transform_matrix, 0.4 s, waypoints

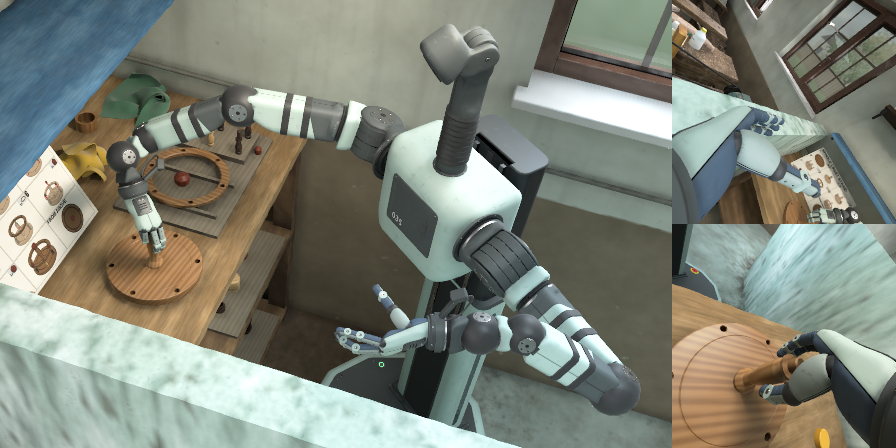R 533 -384 111, 0 -1 -100, 1 100 -1, 42, tips 13 12 105, 20 67 105, 5 67 105, -9 34 55. L 421 215 446, 34 -93 10, -92 -31 25, 81, tips 13 10 103, 18 -89 104, 3 -89 105, -11 -90 102. Base. Camera 1027 869 1553, -44 -54 -72, -83 55 9
right matrix: -1.000 0.010 -0.004 0.533 0.010 1.000 -0.009 -0.384 0.004 -0.009 -1.000 0.111; gripper: 0.042; thumb: 0.013 0.012 0.105; index: 0.020 0.067 0.105; middle: 0.005 0.067 0.105; ring: -0.009 0.034 0.055
left matrix: 0.202 -0.918 0.342 0.421 0.180 -0.308 -0.934 0.215 0.963 0.251 0.103 0.446; gripper: 0.081; thumb: 0.013 0.010 0.103; index: 0.018 -0.089 0.104; middle: 0.003 -0.089 0.105; ring: -0.011 -0.090 0.102
base: 0.000 0.000 0.000

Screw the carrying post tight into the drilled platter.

right matrix: -0.988 -0.154 -0.014 0.532 -0.154 0.988 -0.001 -0.385 0.014 0.001 -1.000 0.111; gripper: 0.028; thumb: 0.013 0.019 0.104; index: 0.020 0.063 0.105; middle: 0.005 0.062 0.105; ring: -0.008 0.034 0.055
left matrix: 0.201 -0.918 0.342 0.421 0.181 -0.308 -0.934 0.216 0.963 0.250 0.104 0.446
